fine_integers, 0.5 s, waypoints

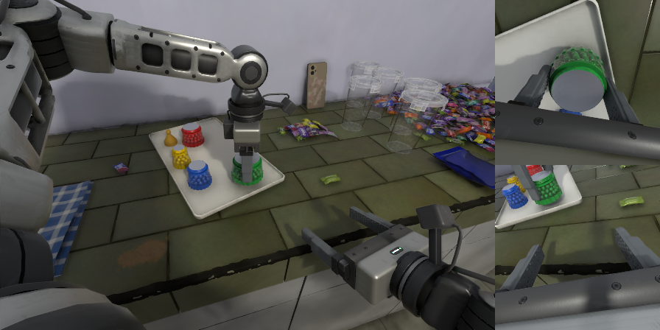R 394 63 39, 47 82 -32, 87 -50 0, 97. L 439 275 47, 0 0 -100, -82 -57 0, 69. Base. Head 34 38. Camera 111 49 356, 65 45 -61, 57 -83 0
39413,6328,3938,-18777,-10826,-13383,9703,43921,27502,4670,27816,-14563,16,6866,0,0,0,6005,6578

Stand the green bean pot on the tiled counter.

39408,6328,3935,-18784,-10820,-13377,9704,43579,20247,7743,26794,-16443,-57,6402,-6,-1,0,5985,6573
